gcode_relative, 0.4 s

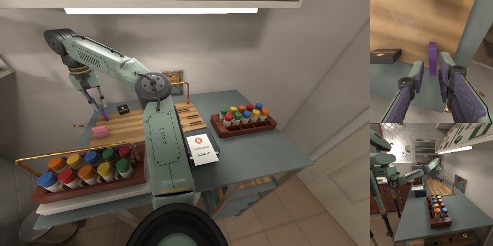R 760 315 93, -1 0 -100, -41 91 0, 22. Base. Head -8 43. Camera 238 -11 420, 72 -10 -68, -13 -99 0

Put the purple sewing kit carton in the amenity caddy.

G91 G1 X0.5 Y2.7 Z-2.0 A-0.4 B-0.1 C0.2 S21.8
